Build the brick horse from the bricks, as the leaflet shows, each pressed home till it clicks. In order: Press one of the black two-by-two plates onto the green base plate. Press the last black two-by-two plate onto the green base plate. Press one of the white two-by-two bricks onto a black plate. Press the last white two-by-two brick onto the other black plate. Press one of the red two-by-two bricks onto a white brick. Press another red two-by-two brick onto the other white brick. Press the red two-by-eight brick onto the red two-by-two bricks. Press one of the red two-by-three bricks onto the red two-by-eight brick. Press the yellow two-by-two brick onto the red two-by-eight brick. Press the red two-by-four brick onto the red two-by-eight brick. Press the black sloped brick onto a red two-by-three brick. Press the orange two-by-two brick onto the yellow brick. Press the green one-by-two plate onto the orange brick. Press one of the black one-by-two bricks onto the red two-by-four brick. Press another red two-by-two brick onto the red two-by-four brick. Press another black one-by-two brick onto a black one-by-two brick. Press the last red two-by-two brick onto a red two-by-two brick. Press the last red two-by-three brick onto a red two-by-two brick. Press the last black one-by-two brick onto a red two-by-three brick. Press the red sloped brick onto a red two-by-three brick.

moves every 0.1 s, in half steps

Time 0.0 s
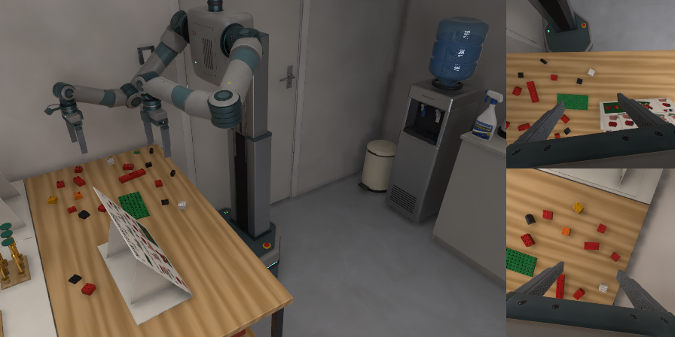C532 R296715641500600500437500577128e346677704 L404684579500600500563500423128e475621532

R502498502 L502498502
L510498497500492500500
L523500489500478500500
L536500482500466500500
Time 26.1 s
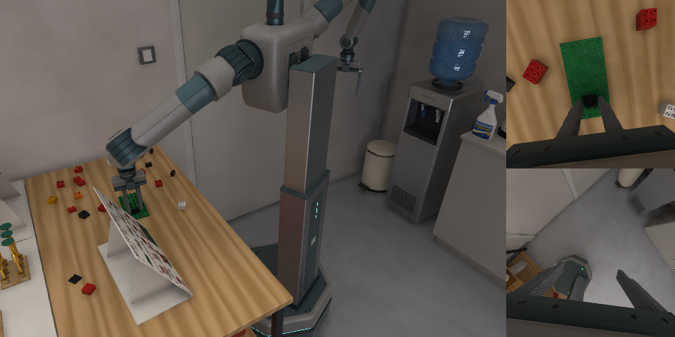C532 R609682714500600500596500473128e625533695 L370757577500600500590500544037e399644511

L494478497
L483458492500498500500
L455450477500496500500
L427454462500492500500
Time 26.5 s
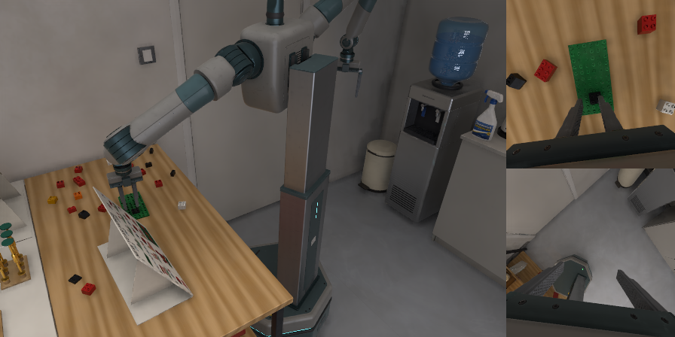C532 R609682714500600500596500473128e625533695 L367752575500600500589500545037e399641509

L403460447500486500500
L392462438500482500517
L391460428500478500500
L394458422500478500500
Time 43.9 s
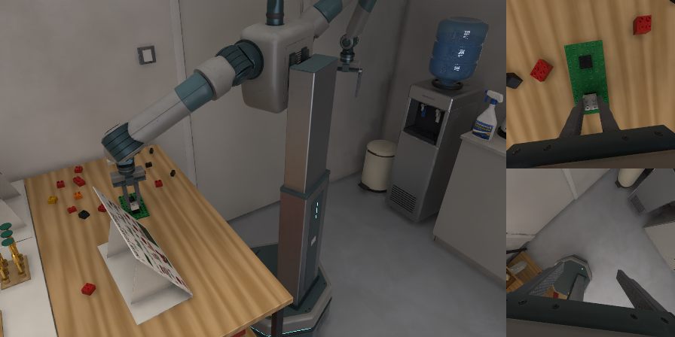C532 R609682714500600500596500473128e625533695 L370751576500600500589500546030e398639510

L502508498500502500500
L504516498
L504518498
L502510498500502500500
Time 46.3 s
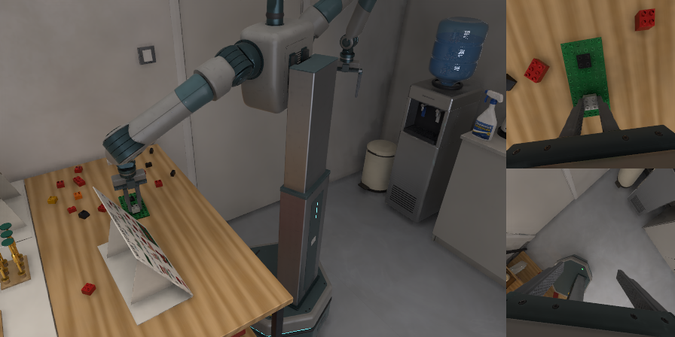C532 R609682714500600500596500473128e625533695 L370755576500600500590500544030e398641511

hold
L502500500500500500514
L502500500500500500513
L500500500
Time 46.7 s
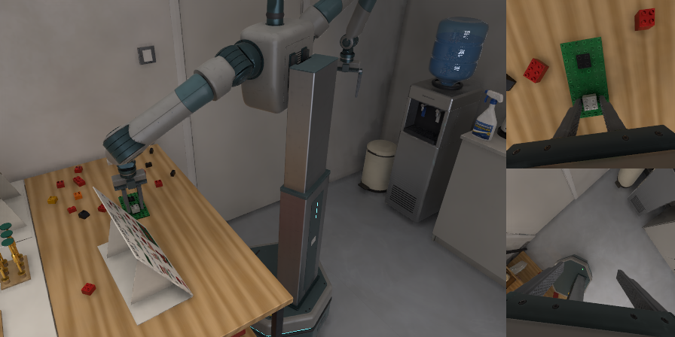C532 R609682714500600500596500473128e625533695 L371755576500600500590500544043e398642511

hold
L500484500
L500460500
L500428498
L502400500
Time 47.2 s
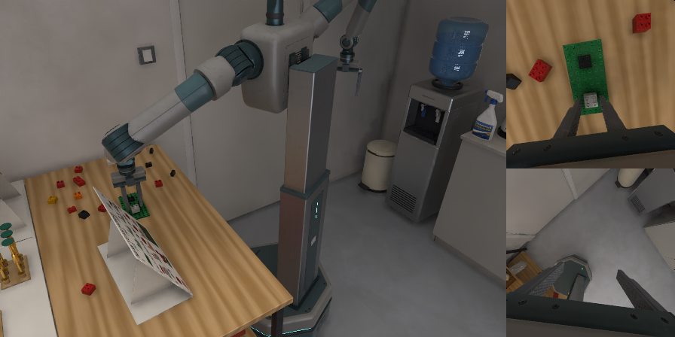C532 R609682714500600500596500473128e625533695 L370750576500600500590500544043e398639509

L502384498
L502378500
L504392500e497444476
L502412500
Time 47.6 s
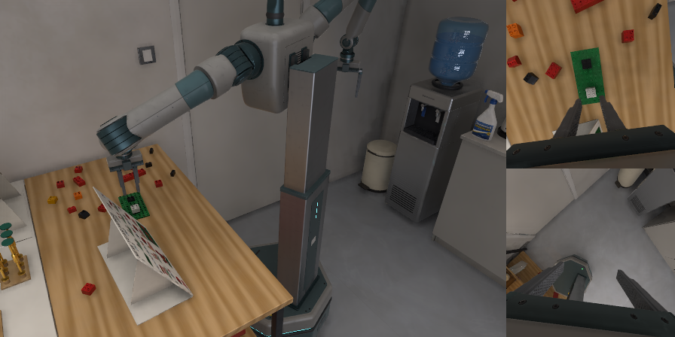C532 R609682714500600500596500473128e625533695 L370731576499600500590501544043e398629504

L504442500
L502468500
hold
hold
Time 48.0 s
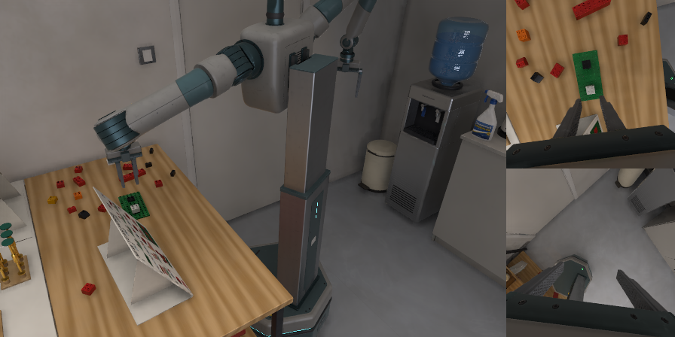C532 R609682714500600500596500473128e625533695 L371724576500600500590500544043e398625502

hold
hold
B505498500
B513494500
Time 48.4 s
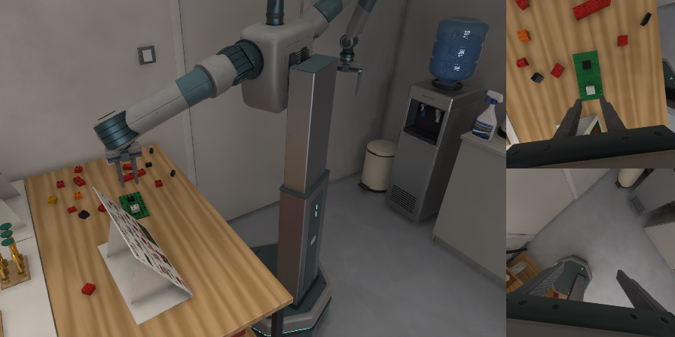C532 R609681714499600500596501473128e624533696 L370723577500600500590500544043e397625503

B523490500
B532486500
B540482500
B547479500
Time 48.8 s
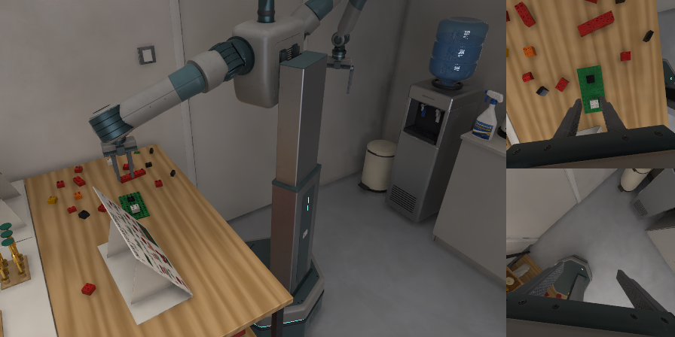C532 R600681728499600500596501473128e617533708 L361724591500600500590500544043e389625515

B552476499
B556474499
B560473500
B562473500
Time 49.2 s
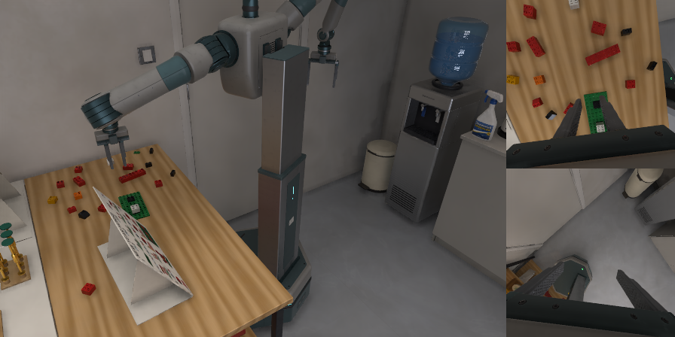C532 R587682749499600500596501473128e603533730 L348723612500600500590500544043e375625537

B562473500
B560473500
B557474500
B553476500
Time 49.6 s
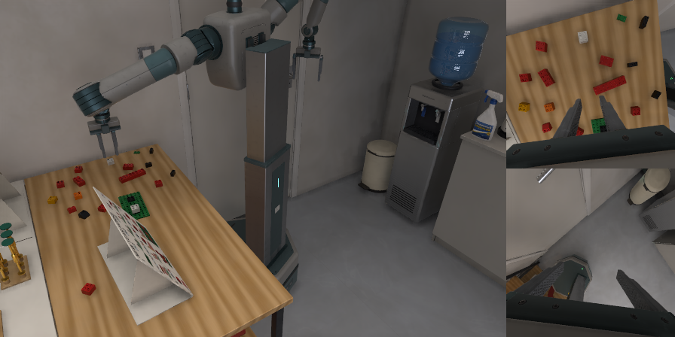C532 R569682776500600500596500473128e587533755 L330724639500600500590500544043e360625562

B548479500
B541482500
B533485500
B525489500
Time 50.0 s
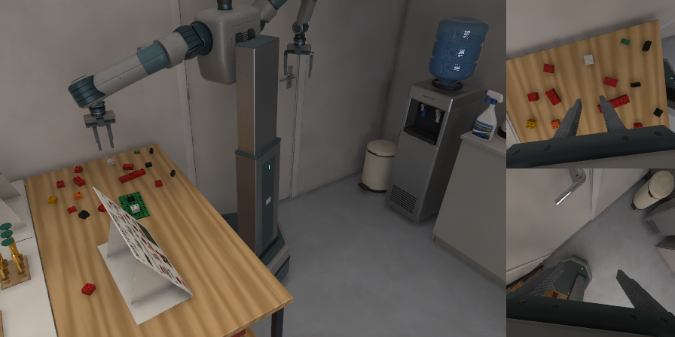C532 R560682791500600500596500473128e576533772 L321724653500600500590500544043e349625578

B515493500
B506497500
hold
hold
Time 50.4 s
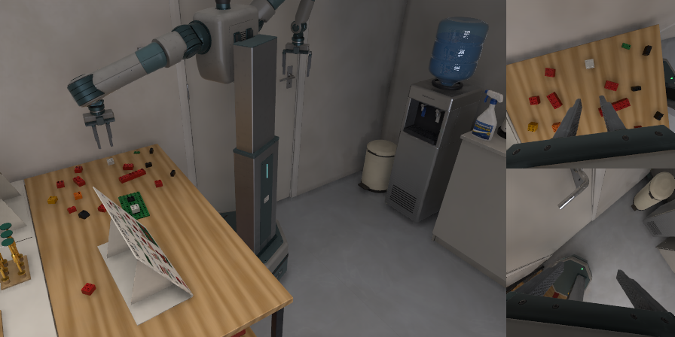C532 R559682794500600500596500473128e574533775 L320723656500600500590500544043e347625582

hold
hold
hold
hold
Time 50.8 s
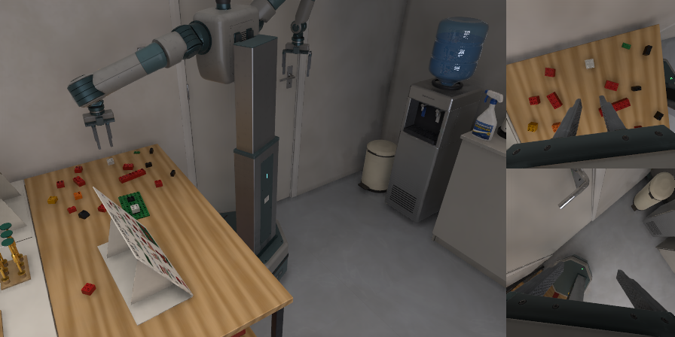C532 R558682794500600500596500473128e574533775 L319724657500600500590500544043e346625582

hold
hold
L499508506500486500511
L494518517500470500500
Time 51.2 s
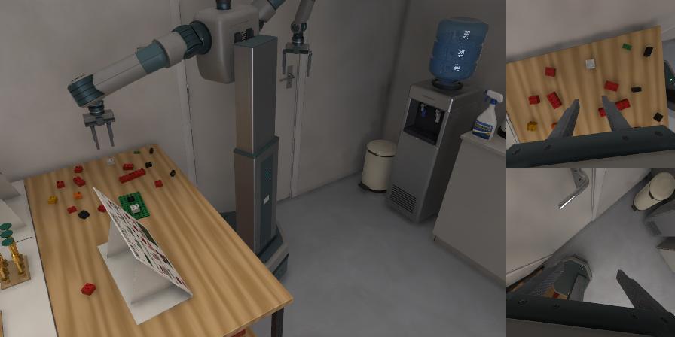C532 R558682794500600500596500473128e574533775 L319724657500600500589500546054e346626583

L491528527500450500500
L490534535500434500500
L488538536500424500500
L488540538500420502500
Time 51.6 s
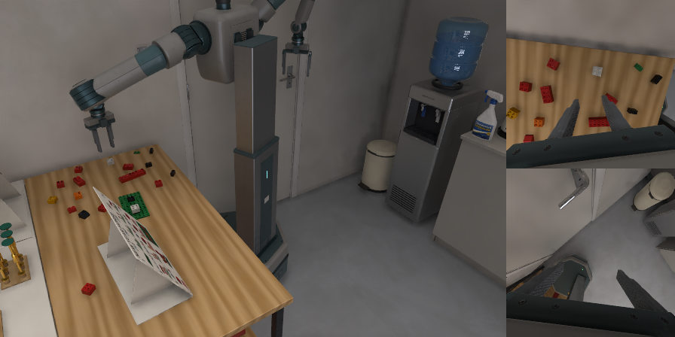C532 R558682794500600500596500473128e574533775 L317730663501600500564500577054e344631588

L488542536500418502500
L488544536500418502500
L488544538500418502500
L488546538500418500500
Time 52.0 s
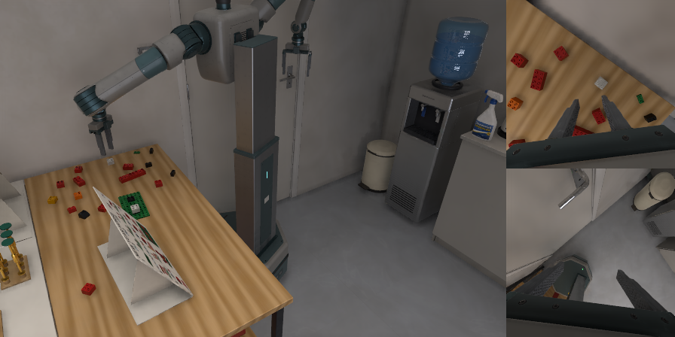C532 R558682794500600500596500473128e574533775 L315738669500600500521500598054e344639594

L488548536500418500500e497542541
L486548536500420502500
L488550536500422502500
L488548534500428502500
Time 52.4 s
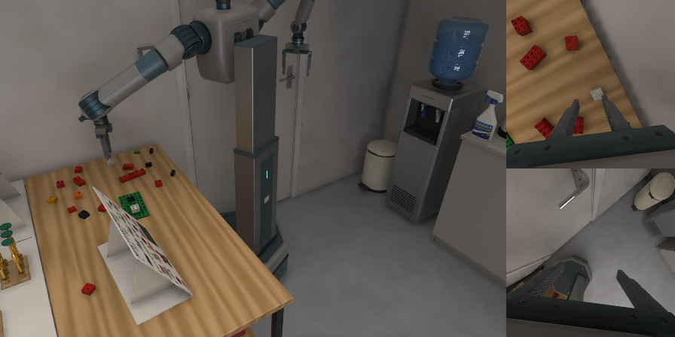C532 R558682794500600500596500473128e574533775 L313745675500600500480500598054e343647602

L491542529500444502500
L493534523500460502500
L496522515
L499510508500490500500
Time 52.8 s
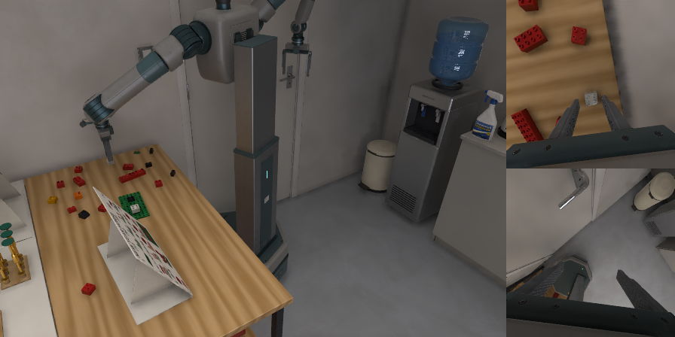C532 R558682794500600500596500473128e574533775 L311752679500600500454500589054e344653607

hold
L500498500
hold
hold
L500514500
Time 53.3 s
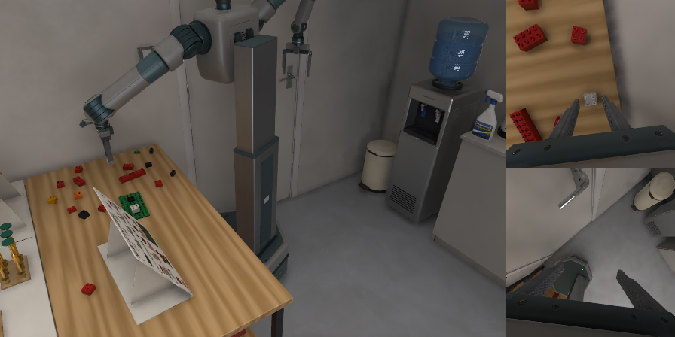C532 R558682794500600500596500473128e574533775 L311752680500600500453500588054e344653608

L500530500
L502534500
L502526500
L502514498502500502500
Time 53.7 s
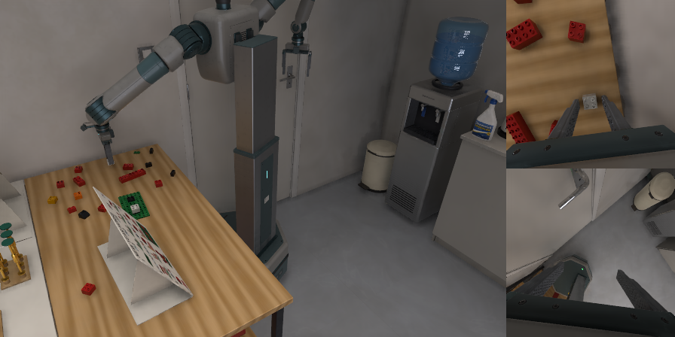C532 R558682794500600500596500473128e574533775 L311758680500600500453500588054e345656610

hold
hold
hold
hold
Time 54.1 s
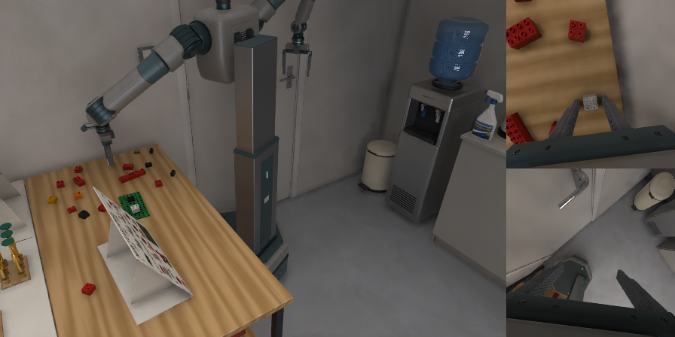C532 R558682794500600500596500473128e574533775 L311758680500600501453499588054e345656610

L500498500500500500460
L502498500500500500460
L502498500500500500463
hold
L502494498
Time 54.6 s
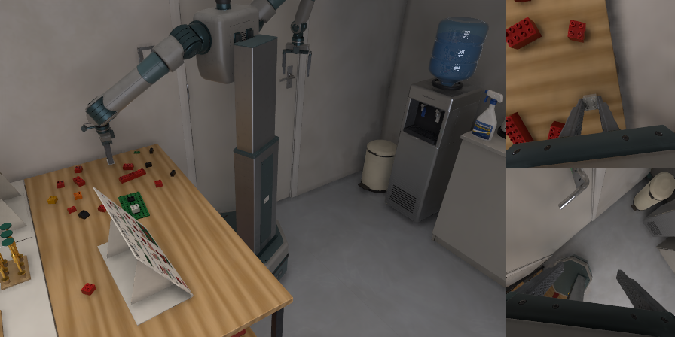C532 R558682794500600500596500473128e574533775 L311758680500600501453499588030e345656610

L503472496
L507450489500502500500
L519442470500510500500
L534450448500522500500
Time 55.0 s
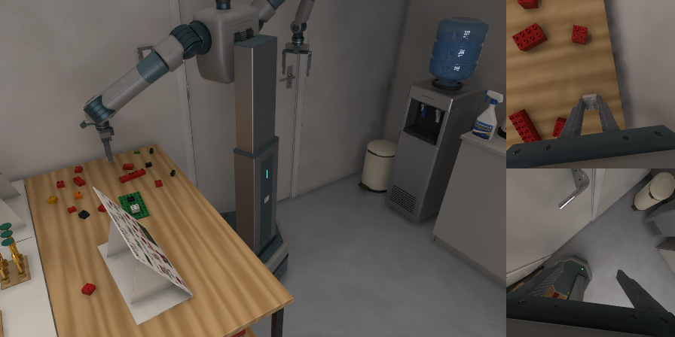C532 R558682794500600500596500473128e574533775 L312752678499600501454499589030e345653606

L551460419500540500500
L563466400500556498500
L569468387500568498500
L574472380500572498500e532416399
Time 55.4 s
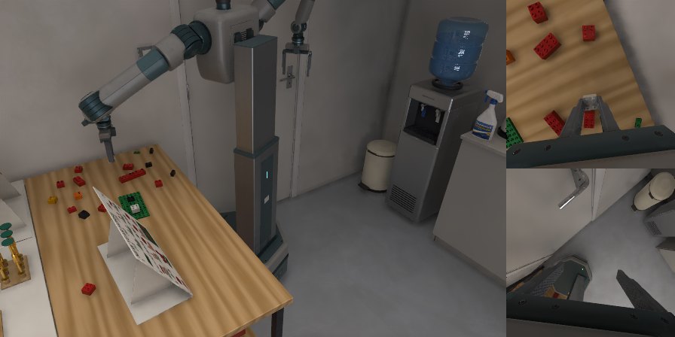C532 R558682794500600500596500473128e574533775 L319746666499600500476499597030e348643590

L576476378500574498500
L578478378500574498500
L578484378500574500500
L576488378500574500500
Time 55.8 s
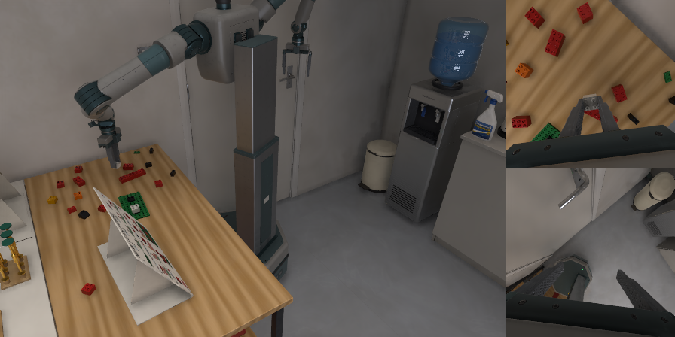C532 R558682794500600500596500473128e574533775 L333742642499600501524500597030e355628574

L578494378500574500500
L576498378500574498500
L578504378498574498500
L576506378498574498500
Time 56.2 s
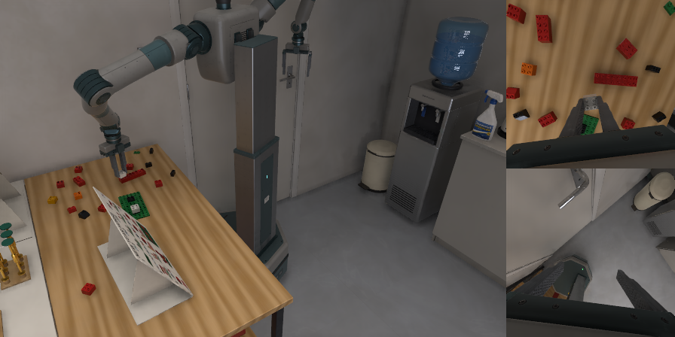C532 R558682794500600500596500473128e574533775 L345742622499600500563500578030e362615564

L575510382500570500500
L568512391500562500500
L558518409500544498500
L544520430500526498500
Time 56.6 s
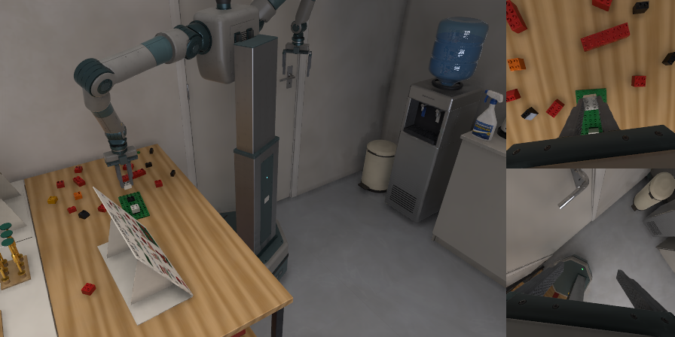C532 R558682794500600500596500473128e574533775 L357744603499600501587500550030e366605559

L527522458
L512518480
L503512496
hold
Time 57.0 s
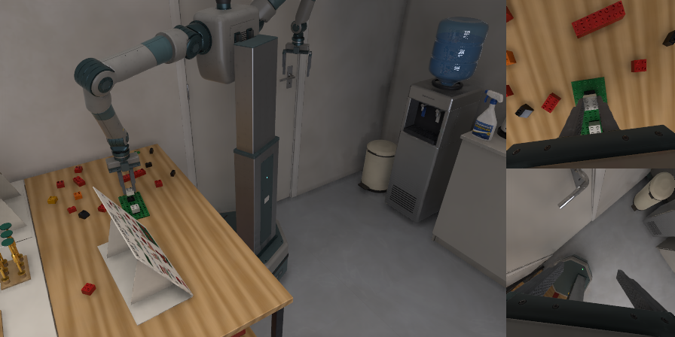C532 R558681794500600500596500473128e574533775 L360748597500600501589499545030e367605559

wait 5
L500500502
hold
hold
hold
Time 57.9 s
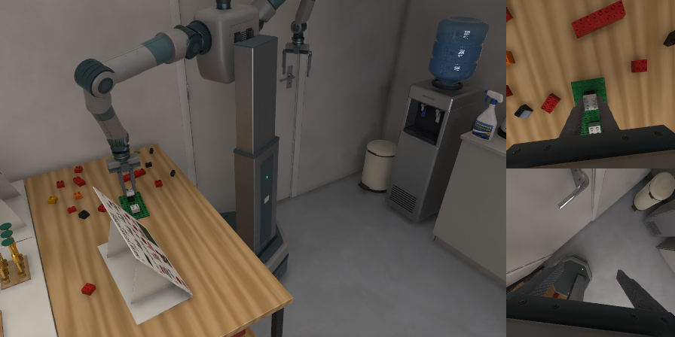C532 R558682794500600500596500473128e574533775 L360748598500600501589500545030e367606559

L498518502498500502500
L496534502
L496534502
hold
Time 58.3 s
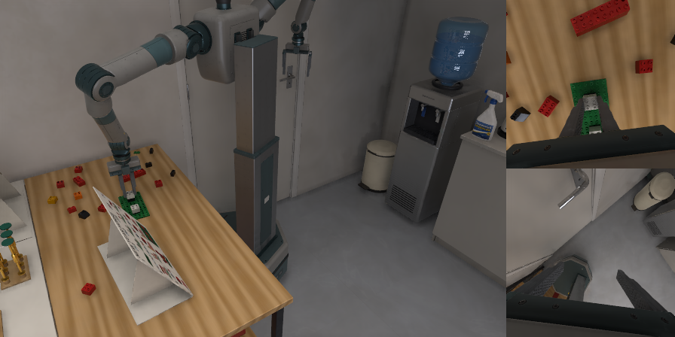C532 R558682794500600500596500473128e574533775 L359753598499600500589500545030e366609560

hold
hold
L502500500
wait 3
L500500500
L502502500
